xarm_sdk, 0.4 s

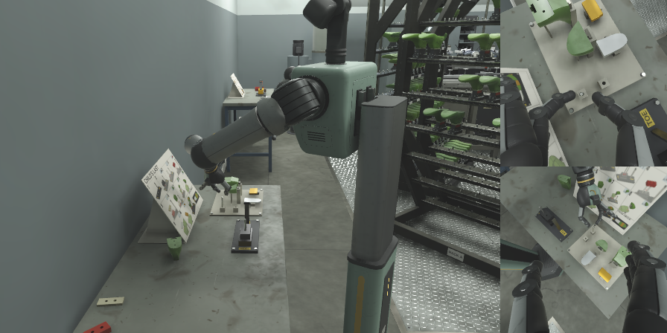R 498 -286 331, 13 61 -78, 98 -20 1, 126, tips 0 -75 145, 23 74 147, 0 74 147, -23 74 147. L 587 -89 102, 5 -52 -85, -100 0 -6, 24, tips 0 22 145, 23 -100 131, 0 -20 147, -23 -100 131. Base. Camera -428 1234 773, 52 -79 -32, -84 -54 -1
right.set_servo_cartesian([498.4, -286.5, 330.8, 179.5, -38.4, 78.5])
right.set_gripper_position(850)
right.move_thumb(0.0, -75.3, 145.1)
right.move_index(23.0, 73.6, 146.7)
right.move_middle(0.0, 73.6, 146.7)
right.move_ring(-23.0, 73.6, 146.7)
left.set_servo_cartesian([587.0, -88.6, 102.4, -176.0, -31.2, -91.9])
left.set_gripper_position(165)
left.move_thumb(0.0, 22.1, 145.0)
left.move_index(23.0, -100.4, 131.2)
left.move_middle(0.0, -20.1, 146.7)
left.move_ring(-23.0, -100.3, 131.2)
base.move(0.0, 0.0, 0.0)

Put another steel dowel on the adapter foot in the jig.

right.set_servo_cartesian([497.4, -285.2, 331.6, 179.5, -38.4, 78.6])
left.set_servo_cartesian([593.4, -91.5, 53.7, -175.2, -31.2, -92.2])
left.set_gripper_position(167)
left.move_thumb(0.0, 22.2, 145.0)
left.move_index(23.0, -103.4, 128.2)
left.move_middle(0.0, -20.2, 146.7)
left.move_ring(-23.0, -102.5, 129.1)
base.move(-0.1, 0.1, 0.0)
